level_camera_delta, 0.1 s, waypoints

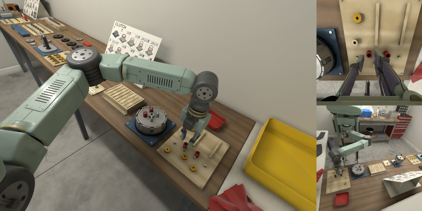R 154 482 361, 0 100 0, 74 0 -67, 27. Base. Camera 547, 5 66 75, 100 -8 0

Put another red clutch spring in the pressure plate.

R499511500 B500500500
